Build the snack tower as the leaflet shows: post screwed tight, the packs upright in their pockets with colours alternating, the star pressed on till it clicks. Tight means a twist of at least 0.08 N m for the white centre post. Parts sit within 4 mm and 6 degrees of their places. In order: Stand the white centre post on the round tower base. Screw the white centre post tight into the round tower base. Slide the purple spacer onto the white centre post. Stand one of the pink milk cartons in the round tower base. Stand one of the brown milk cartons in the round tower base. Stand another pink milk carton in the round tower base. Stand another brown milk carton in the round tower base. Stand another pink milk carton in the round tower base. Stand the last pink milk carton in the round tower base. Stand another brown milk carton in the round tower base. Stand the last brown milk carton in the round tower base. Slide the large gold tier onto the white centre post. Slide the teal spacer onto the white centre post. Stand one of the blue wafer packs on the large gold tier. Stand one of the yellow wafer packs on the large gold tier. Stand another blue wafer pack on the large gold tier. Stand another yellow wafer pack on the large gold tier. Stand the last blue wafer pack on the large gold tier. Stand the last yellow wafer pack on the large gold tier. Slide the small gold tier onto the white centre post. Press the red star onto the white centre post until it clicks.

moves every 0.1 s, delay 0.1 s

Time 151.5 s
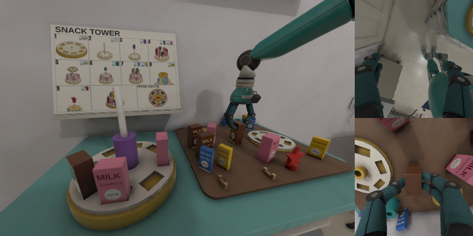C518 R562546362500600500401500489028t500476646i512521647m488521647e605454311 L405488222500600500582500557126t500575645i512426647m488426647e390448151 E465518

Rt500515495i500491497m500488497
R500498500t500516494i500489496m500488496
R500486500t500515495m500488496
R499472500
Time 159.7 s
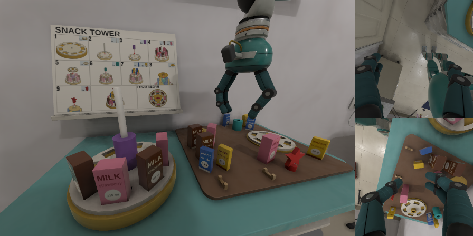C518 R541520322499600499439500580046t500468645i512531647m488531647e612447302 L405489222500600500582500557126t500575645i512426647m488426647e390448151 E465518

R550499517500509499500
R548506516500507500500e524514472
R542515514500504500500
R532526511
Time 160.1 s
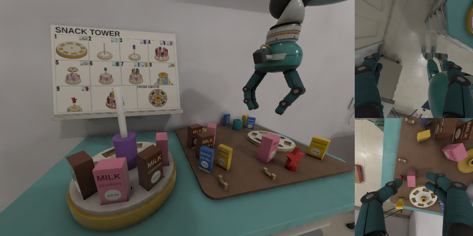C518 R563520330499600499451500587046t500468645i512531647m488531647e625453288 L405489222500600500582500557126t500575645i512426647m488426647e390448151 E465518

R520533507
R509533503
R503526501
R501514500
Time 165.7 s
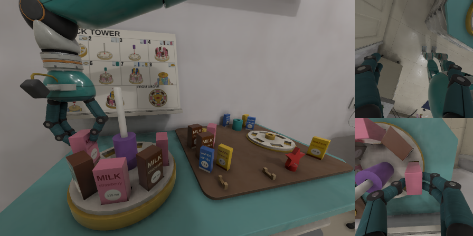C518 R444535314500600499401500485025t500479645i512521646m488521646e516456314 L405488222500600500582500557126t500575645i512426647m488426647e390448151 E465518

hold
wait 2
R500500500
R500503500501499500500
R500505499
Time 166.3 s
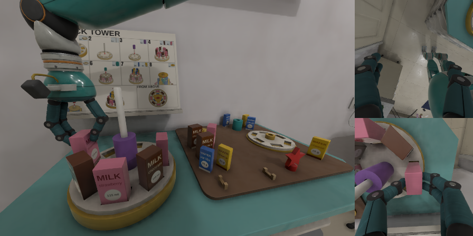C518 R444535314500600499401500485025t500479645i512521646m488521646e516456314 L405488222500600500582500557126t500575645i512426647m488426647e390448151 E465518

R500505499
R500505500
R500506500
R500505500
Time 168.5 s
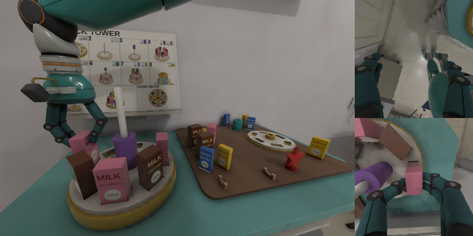C518 R444536314499600501401499484025t500479645i512521646m488521646e516457314 L405488222500600500582500557126t500575645i512426647m488426647e390448151 E465518

R506501498504499509500
R506501497503499508500
R504502497503500507500
R502503498
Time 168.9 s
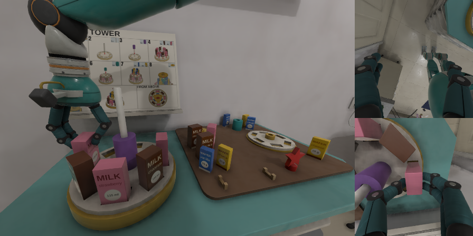C518 R445536314488599505402489483025t500479645i512521646m488521646e523454317 L405488222500600500582500557126t500575645i512426647m488426647e390448151 E465518

R501503499
R503502498
R504501497
R502500499499500499500
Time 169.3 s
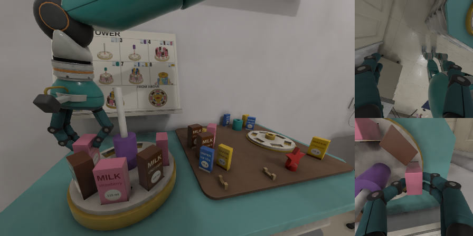C518 R447538313485599507402487483025t500479645i512521646m488521646e525454318 L405489222500600500582500557126t500575645i512426647m488426647e390448151 E465518

R498500501498500496500
R495501502497500493500
R494502502497500493500
R495503502498500494500
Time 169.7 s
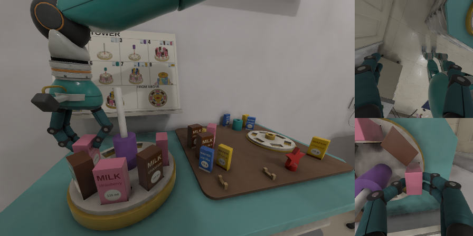C518 R446538313491599504402491483025t500479645i512521646m488521646e522455317 L405488222500600500582500557126t500575645i512426647m488426647e390448151 E465518

R496503502498500495500
R496503502498500496500
R497504502
R498504501
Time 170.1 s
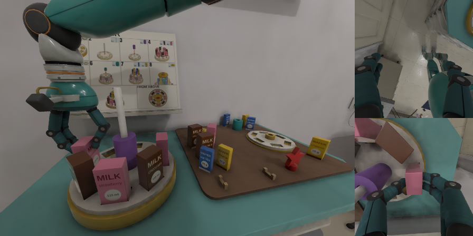C518 R444540314498600501401499483025t500479645i512521646m488521646e517459314 L405488222500600500582500557126t500575645i512426647m488426647e390448151 E465518

Rt500513496m500487496
hold
hold
R500502500t500511496i500491497m500491497
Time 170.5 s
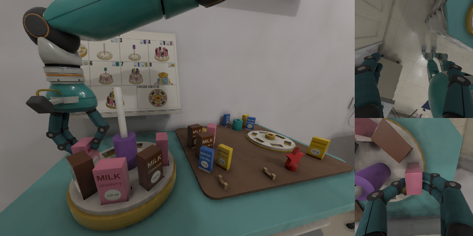C518 R444540314499600501401499483025t500479645i512521646m488520646e516459314 L405488222500600500582500557126t500575645i512426647m488426647e390448151 E465518

Rt500504499i500497499m500497499
Rt500499500i500501500m500501500
Rt500498500i500502500m500502500
Rt500497500i500503500m500503500
Rt500496500i500504500m500504500
Rt500496500i500504500m500504500
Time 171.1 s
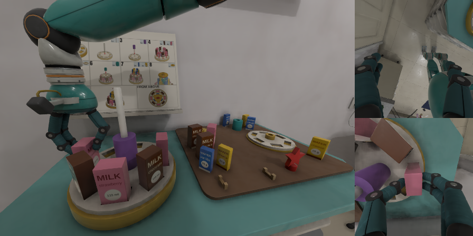C518 R444541314499600501401499483030t500476645i512523646m488523646e516460314 L405489222500600500582500557126t500575645i512426647m488426647e390448151 E465518

Rt500497500m500503500
Ri500502500m500502500
hold
R500498500
R502487498e502489499
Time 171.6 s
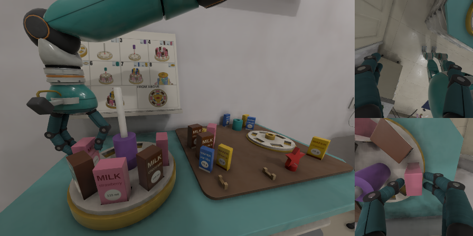C518 R444541314499600501401499483038t500472645i512527646m488527647e516460314 L405488222500600500582500557126t500575645i512426647m488426647e390448151 E465518

R506476495500501500500t500496500i500504500m500504500e507480500
R518474486500505500500t500488500i500512500m500512500e518475504
R531479477500510501500e528473508
R541486478500513502500t500492500m500508500e536474509
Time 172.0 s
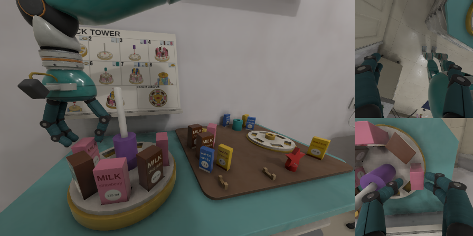C518 R448533311499600501401499486047t500467645i512532647m488531647e520452315 L405489222500600500582500557126t500575645i512426647m488426647e390448151 E465518

R548493483500515501500e539478509
R552496492499515501500e544482509
R553499500499515501500
R552498506500515502500
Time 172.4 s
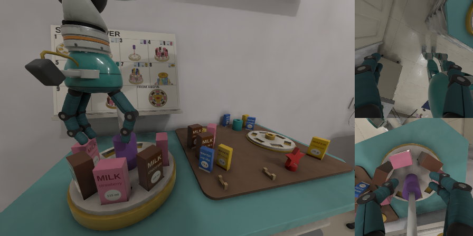C518 R468529304496600502400496508062t500460645i512539646m488539647e537442319 L405489222500600500582500557126t500575645i512426647m488426647e390448151 E465518

R551500510500515502500
R549501516499516502500
R545502522499519502500e550500498
R537503525499524502500e543501496
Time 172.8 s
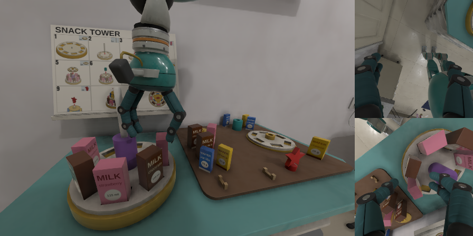C518 R490528308493600503405492531062t500460645i512539646m488539647e561440321 L405488222500600500582500557126t500575645i512426647m488426647e390448151 E465518

R531504527499529503500e540503495
R528505528498531504500e537505494
R526504530498531505500
R526505531498531505500
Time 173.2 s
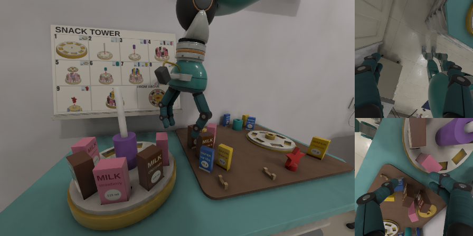C518 R505530320489599505426489567062t500460645i512539646m488539647e579441319 L405488222500600500582500557126t500575645i512426647m488426647e390448151 E465518

R526505530498531505500
R526505530497531505500
R526504530496531505500
R526505531496531505500
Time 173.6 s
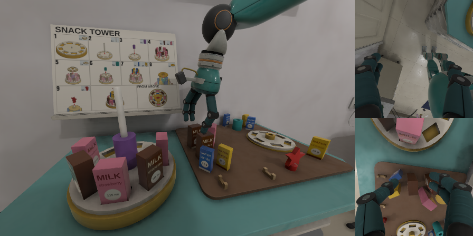C518 R516532334484598507466488593062t500460645i512539646m488539647e593445315 L405488222500600500582500557126t500575645i512426647m488426647e390448151 E465518

R526505531496531506500e518505491
R526505530496530506500e516503491
R525504529496529506500e514503492
R521504524496525505500
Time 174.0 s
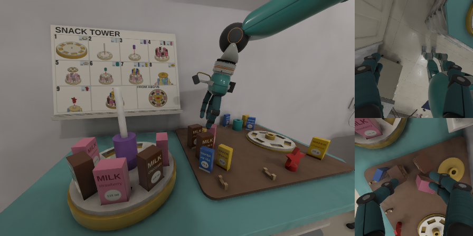C518 R527534347479597509514494599062t500460645i512539646m488539647e601448311 L405489222500600500582500557126t500575645i512426647m488426647e390448151 E465518

R516502518497518503500
R508501510498510502500
hold
hold
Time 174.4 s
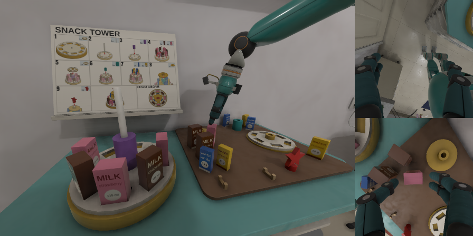C518 R534535355476596510541501591062t500460645i512539646m488539647e604449309 L405489222500600500582500557126t500575645i512426647m488426647e390448151 E465518

hold
R499508499
R499517498t500503500i500497500m500497500
R499520499500501500500t500504500
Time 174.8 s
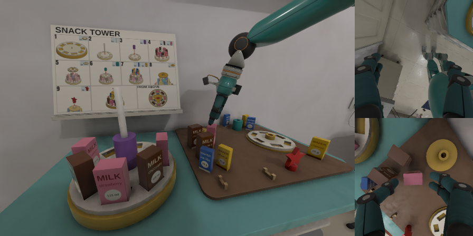C518 R534537355476596510541501591062t500460645i512539646m488539647e604449310 L405489222500600500582500557126t500575645i512426647m488426647e390448151 E465518

R500519500t500503500
R500517500t500505500i500496500m500496500
R500513500t500503500
R500507500t500505500i500490500m500490500
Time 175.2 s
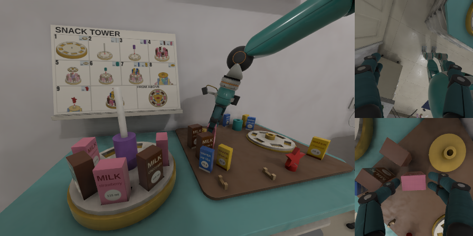C518 R534545355476596510542501591055t500464646i512536646m488536647e601451312 L405489222500600500582500557126t500575645i512426647m488426647e390448151 E465518

Rt500505500i500495500m500495500
Rt500505500i500495500m500495500
Rt500501500i500499500m500499500
Rt500506499i500495499m500494499
Rt500512497i500490498m500489498
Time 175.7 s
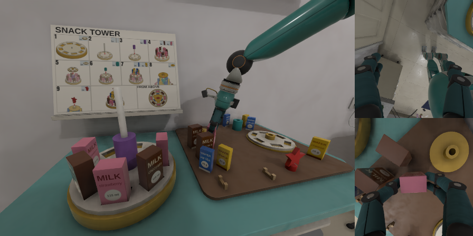C518 R534547355476596511542501591043t500469646i512529646m488529647e601452312 L405489222500600500582500557126t500575645i512426647m488426647e390448151 E465518

Rt500516496i500488497m500487497
R500498500
R500487500t500516495i500487497m500487496
R500474500
R499465500m500487497
R498460500
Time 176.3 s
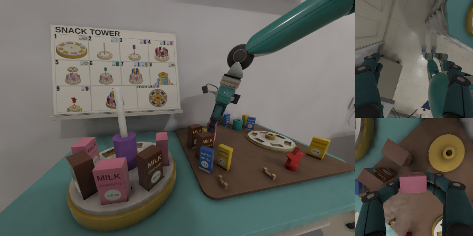C518 R534541355476596511542501591042t500470645i512528646m488528647e603451311 L405489222500600500582500557126t500575645i512426647m488426647e390448151 E465518

R492460498e503489493
R484463497
R470473494500505499500
R458484492499512499500
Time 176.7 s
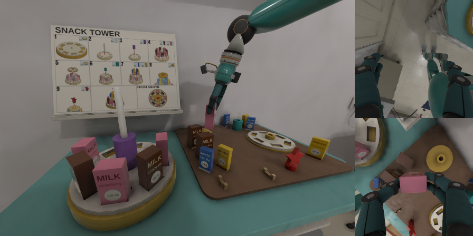C518 R530524354476596511542500591042t500470645i512528646m488529647e604447308 L405489222500600500582500557126t500575645i512426647m488426647e390448151 E465518

R451496490499518499500
R449504490499522498500e451487519
R449508489499524499500e444487517
R449508489500526500500
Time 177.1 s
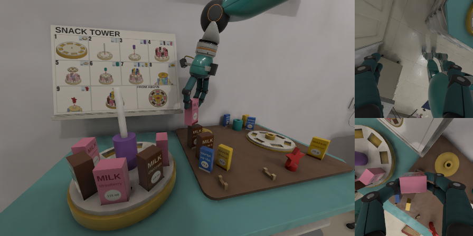C518 R510522350481597515563501578042t500470645i512528646m488529647e588442316 L405489222500600500582500557126t500575645i512426647m488426647e390448151 E465518

R450509489500526500500
R449507490501525500500
R450508489501525500500
R452508489502524501500e441500497
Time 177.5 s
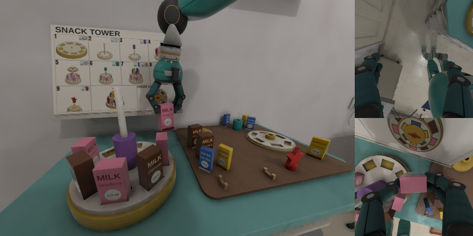C518 R488525345489597520588500548042t500470645i512528646m488529647e562439320 L405488222500600500582500557126t500575645i512426647m488426647e390448151 E465518

R463507491502517501500e455500495
R475507492500510501500e460487486
R483505496500507501500e458473475
R483500499502506501500e461475473
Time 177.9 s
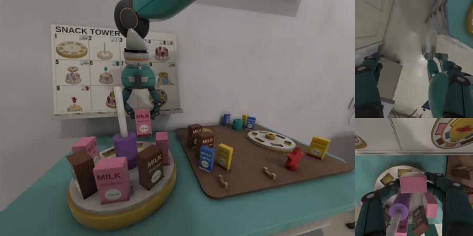C518 R472529341495597523597500523042t500470645i512528646m488528647e540437318 L405488222500600499582500557126t500575645i512426647m488426647e390448151 E465518

R484504498501506500500e464488478
R487512498500504500500e471498485
R491517499e479505492
R496513499
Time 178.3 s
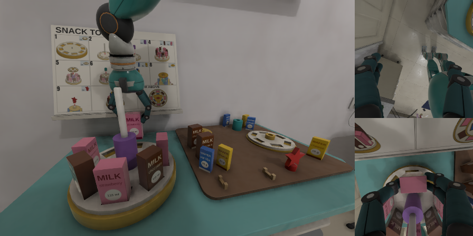C518 R465532341496597525599500515042t500470645i512528646m488528647e525431308 L405489222500600499582500557126t500575645i512426647m488426647e390448152 E465518

R499505499
hold
hold
R500500500
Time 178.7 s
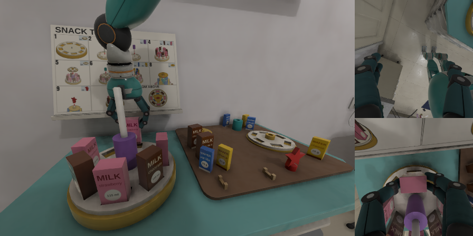C518 R464535340496597525599500515042t500470645i512528646m488528647e522433307 L405488222500600500582500557126t500575645i512426647m488426647e390448151 E465518

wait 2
R500501501499501501500
R500503503497501502500
R501505504495501502500
R502505504495500502500
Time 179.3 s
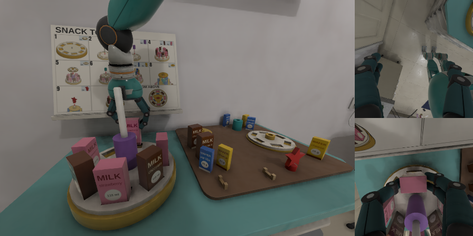C518 R464536341495597523599502514042t500470645i512528646m488528647e523434309 L405489222500600500582500557126t500575645i512426647m488426647e390448151 E465518

R502504504495500503500
R501502503495500502500
R501503501497500501500
R501503501
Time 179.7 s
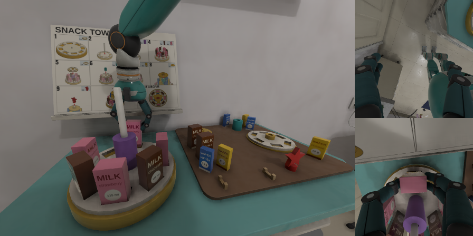C518 R464538342492598516599506514042t500470645i512528646m488529647e527438313 L405488222500600500582500557126t500575645i512426647m488426647e390448151 E465518

R502502502
R501500502501500499500
R500500499504500498500
R498501495506500498500
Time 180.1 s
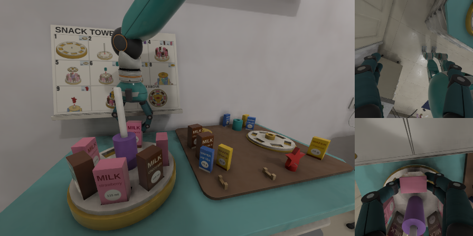C518 R465539343492598515599506514042t500470645i512528646m488529647e527438313 L405488222500600500582500557126t500575645i512426647m488426647e390448151 E465518

R497503494506500498500e483492487
R498503495506500497500e480493485
R499503497504500498500e485495488
R499503499502500499500
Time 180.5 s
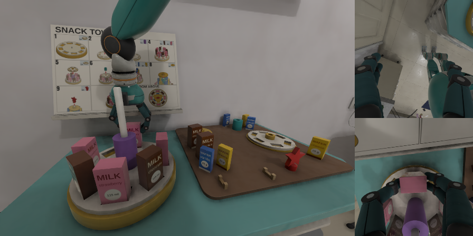C518 R464540341495597524599501514042t500470645i512528646m488528647e520435308 L405488222500600500582500557126t500575645i512426647m488426647e390448151 E465518

R500505499
R500503499
R500501500
hold
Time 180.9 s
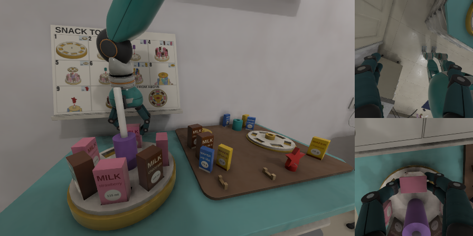C518 R464542341496597526599500514042t500470645i512528646m488529647e518435306 L405489222500600500582500557126t500575645i512426647m488426647e390448151 E465518

hold
Rt500510498i500492498m500491498
Rt500502500i500498500m500498500
Rt500499500i500501500m500501500
Rt500498500i500502500m500502500
Rt500497500i500503500m500503500
R500501500t500495500i500506500m500506500
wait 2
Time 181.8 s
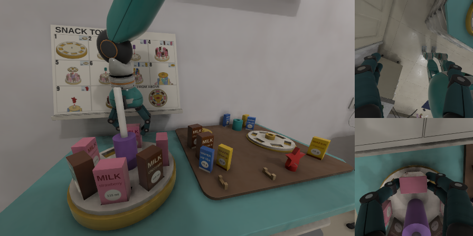C518 R464542341496597526599500514050t500465645i512532647m488532647e518435306 L405489222500600500582500557126t500575645i512426647m488426647e390448151 E465518

Rt500499500
hold
R500496500
R500484500
R504474500500498500500t500505500i500495500m500495500
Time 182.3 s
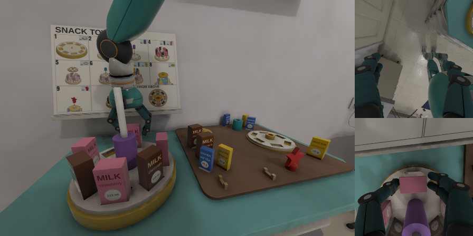C518 R464541341496597526599500514056t500463645i512536647m488536647e518435306 L405489222500600500582500557126t500575645i512426647m488426647e390448151 E465518

R515473499499493499500t500504500i500497500m500497500
R526480498498486496500t500501500i500499500m500499500
R530490497497478494500t500503500i500498500m500497500
R531498497497472493500t500508499i500493499m500493499e541505520
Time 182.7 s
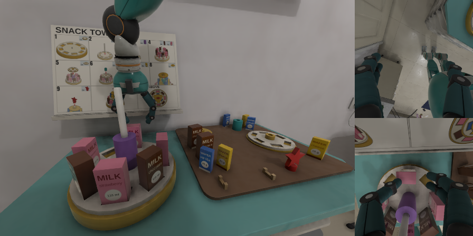C518 R470531340496597524597498525050t500466645i512533647m488533647e527428307 L405489222500600500582500557126t500575645i512426647m488426647e390448151 E465518

R531502498496469493500t500501500i500499500m500499500e548516526
R532502499496469493500t500499500i500500501m500501500e548521524
R532502499497469493500i500502500m500502500e543516516
R531500498497469494500
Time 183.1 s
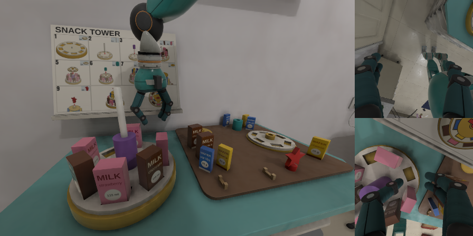C518 R484531339497598517576491565044t500469645i512531647m488531647e547432316 L405489222500600500582500557126t500575645i512426647m488426647e390448151 E465518

R531502497496469495500
R531502498495469495500
R532502498496468496500
R532502498496468496500
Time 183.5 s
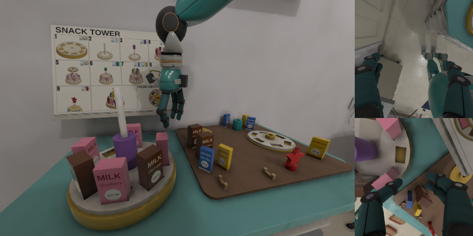C518 R498531338498599511537491593046t500468645i512531646m488531646e562436319 L405488222500600500582500557126t500575645i512426647m488426647e390448151 E465518

R532501498496468497500e529504497
R531501497495468497500
R531501497495468498500
R529505498496472498500
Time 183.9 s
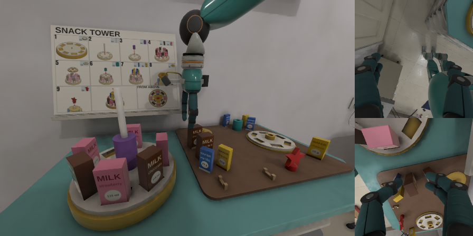C518 R512532337498600504488496599046t500468645i512531646m488531646e576439318 L405489222500600500582500557126t500575645i512426647m488426647e390448151 E465518

R523510499498483499500
R516513499499494500500e514513500
R508509499
hold
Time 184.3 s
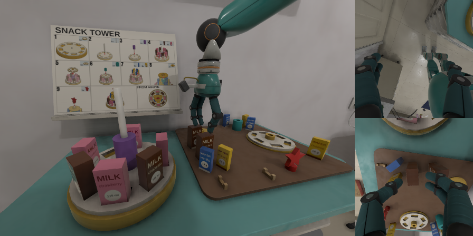C518 R522536336499600500462500592046t500468645i512531646m488531646e586443317 L405489222500600500582500557126t500575645i512426647m488426647e390448151 E465518

R499499500500500500500
hold
R500502500
R501508501
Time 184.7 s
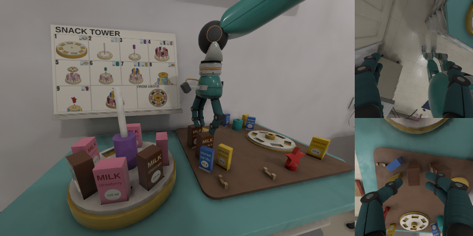C518 R522536336499600500462500592046t500468645i512531646m488531646e587443317 L405488222500600500582500557126t500575645i512426647m488426647e390448151 E465518

R502514501500501500500t500503500i500496500m500496500
R501517500i500498500m500497500
R500516500t500500501i500500501m500499500
R500513500t500502500i500498500m500498500
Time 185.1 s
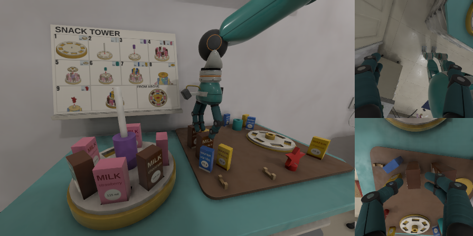C518 R523541336499600500463500593042t500470645i512529646m488529647e585445318 L405488222500600500582500557126t500575645i512426647m488426647e390448151 E465518

R500510500t500508498i500494499m500494499
Rt500501500i500499500m500499500
R500501500i500500501
Rt500500501i500499501m500499501
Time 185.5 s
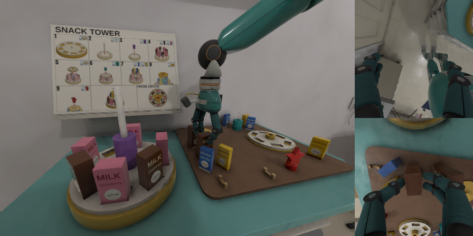C518 R523546336499600500462500593034t500475645i512526646m488526646e584447319 L405488222500600500582500557126t500575645i512426647m488426647e390448151 E465518

Rt500504500i500490500m500492500
Rt500505500i500494500m500495500
Rt500505500i500494500m500495500
Rt500501500i500498500m500498500
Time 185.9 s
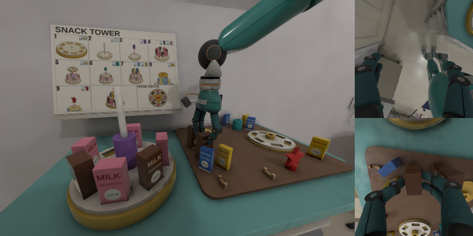C518 R523546336499600500462500593029t500476645i512521647m488522647e584447319 L405488222500600500582500557126t500575645i512426647m488426647e390448151 E465518

Rt500506498i500494498m500495498
Rt500511496i500490496m500491497
Rt500515494i500488495m500488496
Ri500489496m500489497
R497492500t500515495i500488497
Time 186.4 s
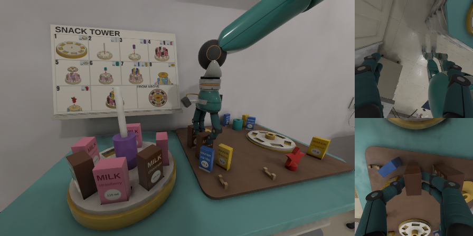C518 R523546336499600500462500593025t500478645i512520646m488520646e584447319 L405488222500600500582500557126t500575645i512426647m488426647e390448151 E465518

R492481501
R479474502500496500500t500514495i500488496m500489496
R466473503500489499500e474489504
R457474503500485499500e465489505
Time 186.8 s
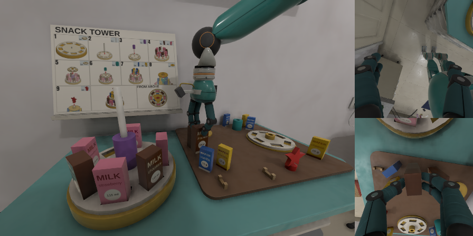C518 R516538337499600500458500591025t500478645i512520647m488520646e582445319 L405488222500600500582500557126t500575645i512426647m488426647e390448151 E465518

R455474503500485500500e464491504
R455474503500485501500
R457476502500486500500
R456474500501488500500
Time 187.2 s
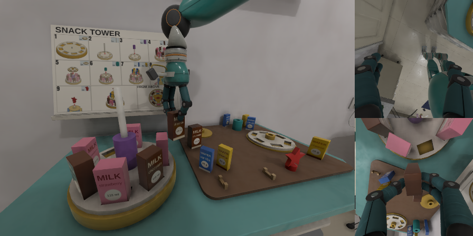C518 R497526338500600500438500579025t500478645i512519647m488520646e567441321 L405489222500600499582500557126t500575645i512426647m488426647e390448152 E465518

R455475497501491500500
R454478494500492500500e460494495
R453482493500493500500
R451488493500493500500
